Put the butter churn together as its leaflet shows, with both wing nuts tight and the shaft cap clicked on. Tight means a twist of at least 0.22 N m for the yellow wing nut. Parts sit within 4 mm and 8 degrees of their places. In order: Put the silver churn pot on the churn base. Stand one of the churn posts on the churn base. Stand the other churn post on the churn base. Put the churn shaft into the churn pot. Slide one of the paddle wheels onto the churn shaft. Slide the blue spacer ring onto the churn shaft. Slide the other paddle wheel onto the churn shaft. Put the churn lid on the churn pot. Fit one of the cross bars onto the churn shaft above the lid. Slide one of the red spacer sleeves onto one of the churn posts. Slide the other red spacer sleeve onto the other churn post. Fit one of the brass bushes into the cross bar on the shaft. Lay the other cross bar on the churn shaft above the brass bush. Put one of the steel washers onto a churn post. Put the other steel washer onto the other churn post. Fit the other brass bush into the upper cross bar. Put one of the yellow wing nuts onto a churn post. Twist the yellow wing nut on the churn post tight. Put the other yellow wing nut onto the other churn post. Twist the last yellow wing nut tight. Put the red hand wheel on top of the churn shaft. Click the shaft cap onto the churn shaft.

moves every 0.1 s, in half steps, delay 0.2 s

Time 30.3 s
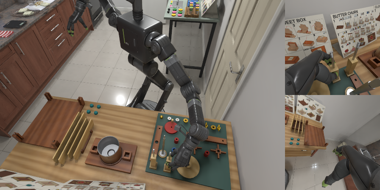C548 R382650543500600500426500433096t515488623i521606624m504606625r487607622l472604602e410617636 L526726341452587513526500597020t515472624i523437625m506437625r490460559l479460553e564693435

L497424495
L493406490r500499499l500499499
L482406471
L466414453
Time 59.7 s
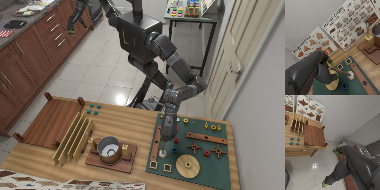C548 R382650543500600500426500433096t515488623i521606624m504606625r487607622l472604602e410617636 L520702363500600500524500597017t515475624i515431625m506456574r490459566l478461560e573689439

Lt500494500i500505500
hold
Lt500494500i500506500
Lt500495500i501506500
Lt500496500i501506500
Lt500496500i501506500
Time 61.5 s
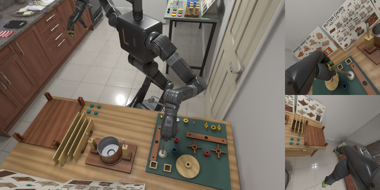C548 R382650543500600500426500433096t515488623i521606624m504606625r487607622l472604602e410617636 L520703363500600500524500597000t515462624i516445626m506456569r490460562l479461556e573689439

hold
L499496498m500500497r500499497l500499498
L498488501
L498476501
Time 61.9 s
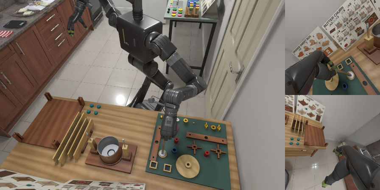C548 R382650543500600500426500433096t515488623i521606624m504606625r487607622l472604602e410617636 L520702363500600500524500597000t515463624i516446626m506456566r490460559l479460553e573689439

L497462500m500499498r500499498l500499499
L495454496
L487448492
L479446488r500498499l500499499
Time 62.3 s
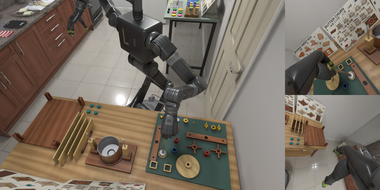C548 R382650543500600500426500433096t515488623i521606624m504606625r487607622l472604602e410617636 L520698363500600500524500597000t515463624i516446626m506456564r490458557l478459552e573686437

L467442482
L457440474e494428453
L445448468500498500500e496412453
L439458462e499392457
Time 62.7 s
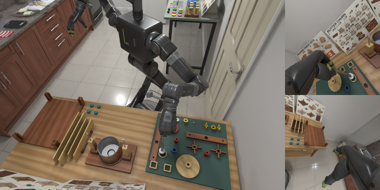C548 R382650542500600500426500433096t515488623i521606624m504606625r487607622l472604602e410617636 L516688360500600500524500597000t515463624i516446626m506455563r490457556l478458551e572676429

L441470466498498501500e503368466
L451478469498496501500e509328481
L456484472e493302493
Re503498500 L453482472500496503500e460318492
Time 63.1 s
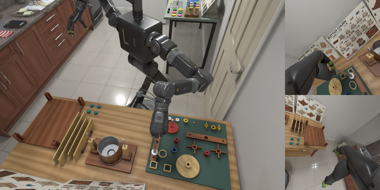C548 R382650542500600500426500433096t515488623i521606624m504606625r487607622l472604602e410617636 L504681353501600500522500597000t515463624i516446626m506455563r490457555l478458551e572650422

L431478465
L414476458500496503500
L403474456
L401476460
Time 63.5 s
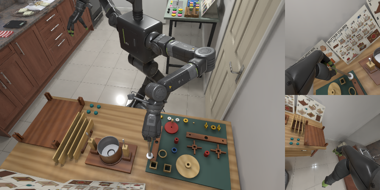C548 R383650543500600500426500433096t515488623i521606624m504606625r487607622l472604602e410616636 L496677347500600500520500598000t515463624i516446626m506455563r490457555l478458551e560619419

L400474466498498501500
L403474473500496500500
L404474485501496502500
L406474495500496503500
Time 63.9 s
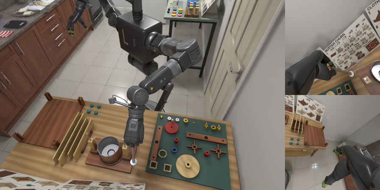C548 R382650542500600500426500433096t515488623i521606624m504606625r487607622l472604602e410616636 L475672339501600500518500598000t515463624i516446626m506455563r490457555l478458551e538610414

L409474510498496501500
L417474525
L426474540498496501500
L436476555e467484509
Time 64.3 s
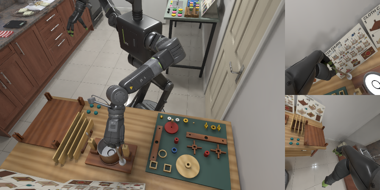C548 R382650542500600500426500433096t515488623i521606624m504606625r487607622l472604602e410616636 L459669339500600500515500599000t515463624i516446626m506455563r490457555l478458551e522607413

L447478567500496500500e484486509
L461484569500496500500e498492504
L473496566e504496502
L484512558500498500500e506498501
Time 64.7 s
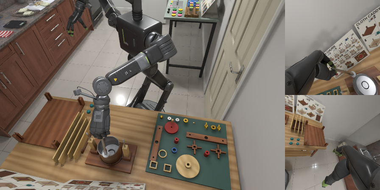C548 R382650542500600500426500433096t515488623i521606624m504606625r487607622l472604602e410616636 L447665350500600500513500599000t515463624i516446626m506455563r490457555l478458551e518605415

L491530550
L496542540
L500558527
L500570514503498500500
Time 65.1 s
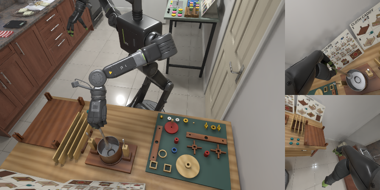C548 R382650543500600500426500433096t515488623i521606624m504606625r487607622l472604602e410616636 L444670362500600499512501599000t515463624i516446626m506455563r490457555l478458551e519604415

L501574504
L500572500
L500562500
L501550502
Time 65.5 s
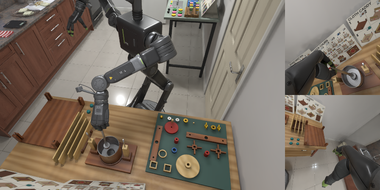C548 R382650543500600500426500433096t515488623i521606624m504606625r487607622l472604602e410616636 L443682363500600500511500599000t515463624i516446626m506455563r490457555l478458551e517608413

L501534502
L501522502
L500510500
hold
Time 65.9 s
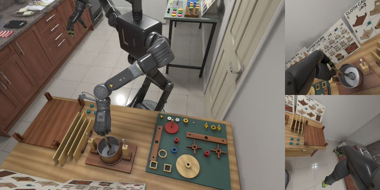C548 R382650542500600500426500433096t515488623i521606624m504606625r487607622l472604602e410616636 L444692363500600500511500599000t515463624i516446626m506455563r490457555l478458551e515611412

Lt503487496
L501496502
hold
L501500502499504498500
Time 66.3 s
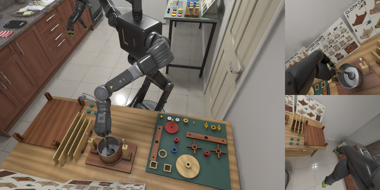C548 R382650542500600500426500433096t515488623i521606624m504606625r487607622l472604602e410616636 L443693363500600500511500599000t516463624i516446626m506455563r490457555l478458551e515612411

L500504500499508496500
L498508501498508494500
L498508501498508494500
L500508500
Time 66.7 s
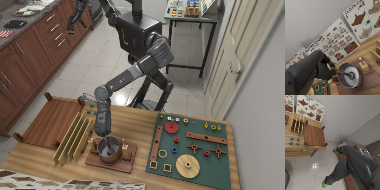C548 R382650542500600500426500433096t515488623i521606624m504606625r487607622l472604602e410616636 L443694364502600500514500599000t516463625i516446626m506455563r490457555l478458551e514612411

L501508502
L501508502500502500500
L501510502
L502510499
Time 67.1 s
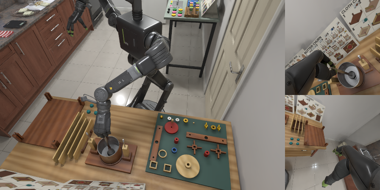C548 R382650542500600500426500433096t515488623i521606624m504606625r487607622l472604602e410616636 L443696364504600499517500599000t516463625i516446626m506455563r490457555l478458551e514613411

L500496500
L503496500
hold
hold
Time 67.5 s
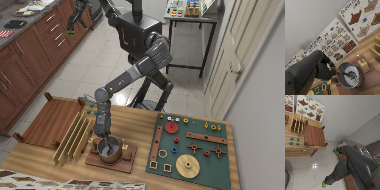C548 R382650543500600500426500433096t515488623i521606624m504606625r487607622l472604602e410616636 L443696364504600499518500598000t516463625i516446626m506455563r490457555l478458551e513613411

L500496500
hold
hold
L500490500
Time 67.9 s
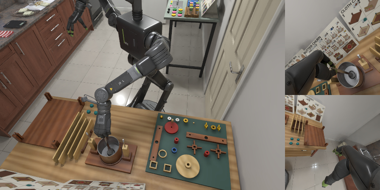C548 R382650542500600500426500433096t515488623i521606624m504606625r487607622l472604602e410616636 L443696364504600499518500598000t516463625i516446626m506455563r490457555l478458551e514613411

L502480499
L502480499
hold
hold
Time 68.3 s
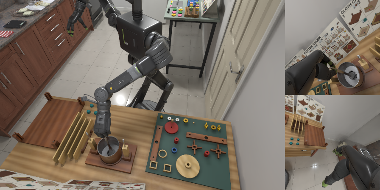C548 R382650542500600500426500433096t515488623i521606624m504606625r487607622l472604602e410616636 L443694364504600499518500598000t516463625i516446626m506455563r490457555l478458551e514612411

hold
hold
L501496502
hold
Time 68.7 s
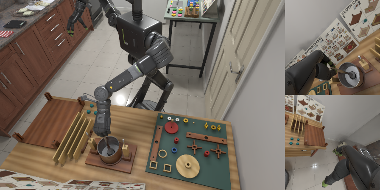C548 R382650542500600500426500433096t515488623i521606624m504606625r487607622l472604602e410616636 L443694364504600499518500598000t516463625i516446626m506455563r490457555l478458551e514612411

L504496502
hold
hold
hold
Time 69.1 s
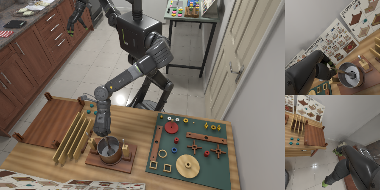C548 R382650542500600500426500433096t515488623i521606624m504606625r487607622l472604602e410616636 L444694364504600499518500598000t516463625i516446626m506455563r490457555l478458551e515612412

L500498500
L497502500
L497506500500502500500
L497508500
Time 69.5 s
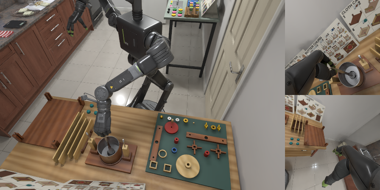C548 R382650542500600500426500433096t515488623i521606624m504606625r487607622l472604602e410616636 L444694364504600499518500598000t516463625i516446626m506455563r490457555l478458551e514612411

L499508498
L500508500
L500508500
L501510502
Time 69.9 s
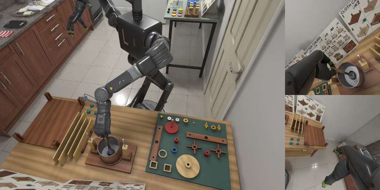C548 R382650542500600500426500433096t515488623i521606624m504606625r487607622l472604602e410616636 L443696364504600499518500598000t516463625i516446626m506455563r490457555l478458551e514613411

L503508500
hold
hold
L500496500
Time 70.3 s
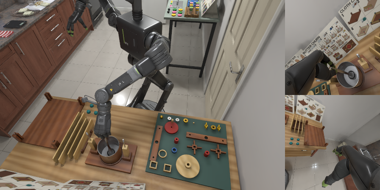C548 R382650542500600500426500433096t515488623i521606624m504606625r487607622l472604602e410616636 L443698364504600499518500598000t516463625i516446626m506455563r490457555l478458551e513614411

hold
L500498500t501489496i502511496
Lt501495499i501504499
Lt500501500i500499500
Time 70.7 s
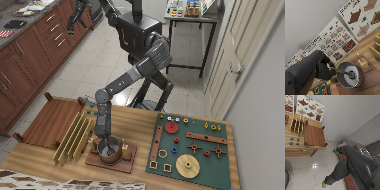C548 R382650542500600500426500433096t515488623i521606624m504606625r487607622l472604602e410616636 L443698364504600499518500598000t516463625i516446626m506455563r490457555l478458551e513614411

Lt500501500
Lt500502500i499499500
Lt500502500i499498500
Lt500504500i499495500m500500501
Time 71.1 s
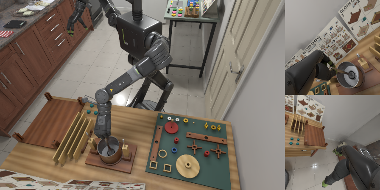C548 R382650543500600500426500433096t515488623i521606624m504606625r487607622l472604602e410616636 L443698364504600499518500598001t516465625i516444626m506455563r490457555l478458551e513614411

Lt500509499i499489499m500500502r500501502l500501501
Lm500501507r500502506l501502505
Lt499505500m500501504r500502504l500502504
Lm500501507r500502506l501502506
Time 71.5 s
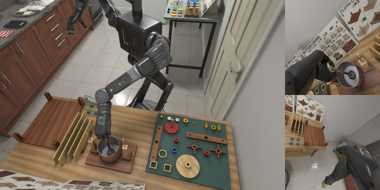C548 R382650543500600500426500433096t515488623i521606624m504606625r487607622l472604602e410616636 L443698364504600499518500598012t516472624i515435625m506456566r490458558l478459552e513614411

Lm500500505r500501505
Lm500500505l501501504
L500498500
Lr500500502
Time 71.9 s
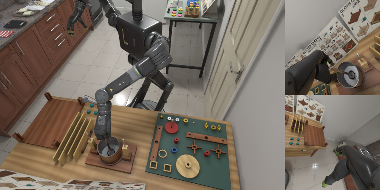C548 R382650543500600500426500433096t515488623i521606624m504606625r487607622l472604602e410616636 L443698364504600499518500598015t515474625i515433625m507457573r490460565l479461559e513614411

hold
L500496500
L500490500
L500482500
L502468499
L503458500
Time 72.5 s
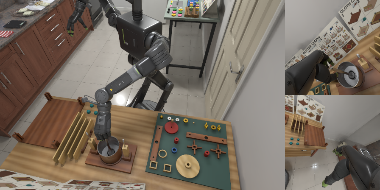C548 R382650543500600500426500433096t515488623i521606624m504606625r487607622l472604602e410616636 L443697364504600499518500598015t515474625i515433625m507457574r490460566l479461559e514613411

L501458502
L500468500
L500482500
hold
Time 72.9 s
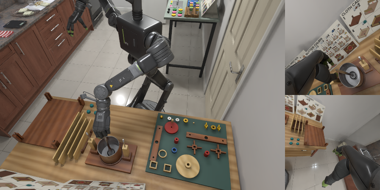C548 R382650543500600500426500433096t515488623i521606624m504606625r487607622l472604602e410616636 L443690364504600499518500598015t515474625i515433625m507457574r490460566l479461559e515610412

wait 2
Li500499501
Lt500506501i500491502m499500509
Lt500519502i503478502m498494527
Lt500531500i506470500m497469546
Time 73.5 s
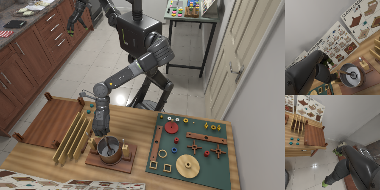C548 R382650543500600500426500433096t515488623i521606624m504606625r487607622l472604602e410616636 L443688364504600499518500598015t515474625i515431626m507457574r490460566l479461559e516610412

Lt500531497i506475498m498447541
Lt500521496i506483496m501447523
Lm503466506
Lm503484500
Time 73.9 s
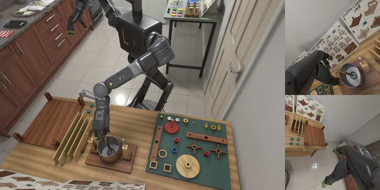C548 R382650543500600500426500433096t515488623i521606624m504606625r487607622l472604602e410616636 L443688364504600499518500598090t515509624i522399626m504410626r490460566l479461559e516610412

Li501496499
Lm501497499
hold
hold
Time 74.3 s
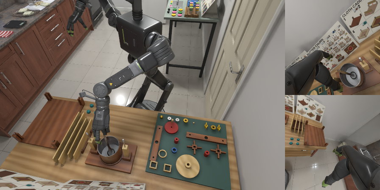C548 R382650543500600500426500433096t515488623i521606624m504606625r487607622l472604602e410616636 L443688364504600499518500598096t515512623i523397625m506394626r490460566l479461559e516610412

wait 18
L510488497500496500500t500491502i500505501m500505500
L527480496500492500500t500485502i500511501m500510500
L556484492501482502500t500484501i500511500m500512500
L581496489501474502500t500489500i500507499m500512500
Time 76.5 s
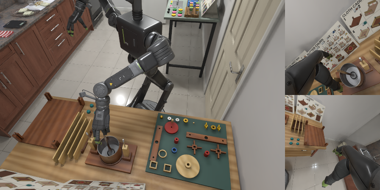C548 R382650543500600500426500433096t515488623i521606624m504606625r487607622l472604602e410616636 L445687363504600499516500599090t515505625i523401627m506398625r490460566l479461559e517609413

L603508486500466503500t500491499i500507499m500512500
L612516485500464503500t500489500i500511500m500512500
L610526486501464504500t500487500i500512500m500512500
L602538489501466504500t500488500i500512500m500512500
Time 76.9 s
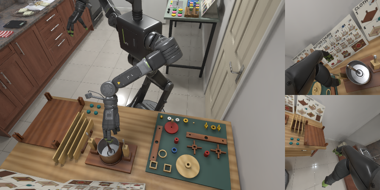C548 R382650543500600500426500433096t515488623i521606624m504606625r487607622l472604602e410616636 L460687362502600499499501600066t515492624i523411625m506412625r490460566l479461559e530609413

L593556490500468503500t500491500i500512500m500512500
L589570491500470500500t500491500i500512500m500511500
L587580492500470500500t500498500i500502500m500502500r500500499
L586580493500470503500t500501500i500502500m500501500r499500500
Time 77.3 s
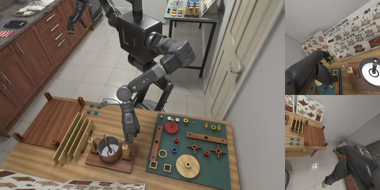C548 R382650543500600500426500433096t515488623i521606624m504606625r487607622l472604602e410616636 L480696359499600500476500597037t515479624i523427626m506427625r490460566l479461559e541615413

L587582495500470503500t500501500i500501500m500501500
L587582495500472503500t501496499i500505499m500504499r500500499
L587580495498472501500t500498500i500503500m500502500r501500500
L587580495498472501500t500497500m500501500
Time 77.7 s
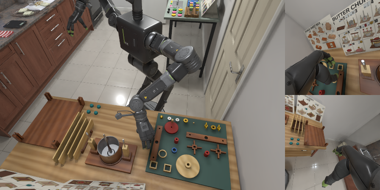C548 R382650543500600500426500433096t515488623i521606624m504606625r487607622l472604602e410616636 L497712358498600499457500590032t515477625i523431626m506430625r490460566l479461559e549623412

L588580496498470501500t500494499i500502500m500502500r500500499l500499499
L588580499498470501500t500499500i500501500m500501500r499500500l500499500
L583572500497472502500i500499500
L583562503497472502500r500500501l500500501
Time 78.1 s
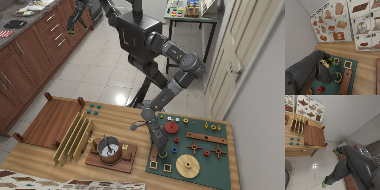C548 R382650543500600500426500433096t515488623i521606624m504606625r487607622l472604602e410616636 L517730357496600498438500579023t515471624i523434625m506433625r490460565l479461559e554632412

L588538504497470502500i500499500
L592514506498468501500
L586498508498472501500
L570496509498476501500e593598566
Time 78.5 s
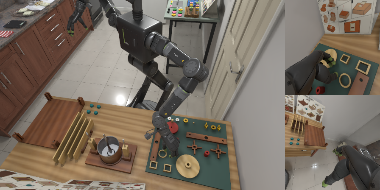C548 R382650542500600500426500433096t515488623i521606624m504606625r487607622l472604602e410616636 L532739358496600495426500567026t515474624i523433625m506433625r490460566l478461560e563639415

L560498512498478501500e586620576
L566498517497476500500e567610577
L589494525497470500500
L600492537497464500500
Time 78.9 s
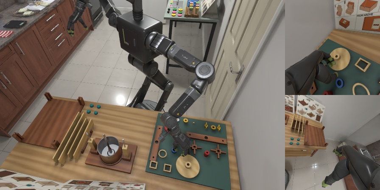C548 R383650543500600500426500433096t515488623i521606624m504606625r487607622l472604602e410617636 L546738360495600494415499553026t515474624i523433625m506433625r490460566l478461560e579659429

L600492554497460500500
L583498569494462499500
L555508574494466499500
L530518567497474500500
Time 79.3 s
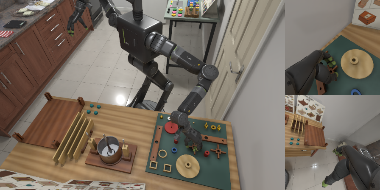C548 R382650543500600500426500433096t515488623i521606624m504606625r487607622l472604602e410616636 L565737368496599491405499532026t515474624i523433625m506433625r490460566l478461560e588671445

L508526546499484498500
L501528526502490499500
L497518510
L498506501500498500500
